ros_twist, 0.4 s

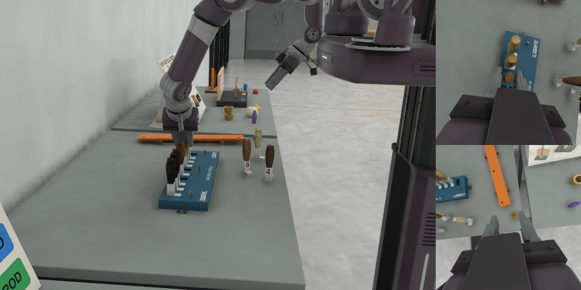R 258 -423 214, 61 2 -79, 4 -100 0, 46. L 512 -55 99, -1 -58 -81, -100 -1 2, 29. Base. Camera 327 1191 474, 7 -95 -29, -100 -8 3

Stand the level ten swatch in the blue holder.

right_twist: {linear: {x: 0.019, y: 0.147, z: -0.053}, angular: {x: -0.01, y: 0.00, z: 0.72}}
right_gripper: {position: 0.046}
left_twist: {linear: {x: -0.046, y: 0.100, z: 0.157}, angular: {x: -0.01, y: -0.01, z: 0.53}}
left_gripper: {position: 0.049}
cmd_vel: {linear: {x: 0.000, y: 0.000}, angular: {z: 0.000}}
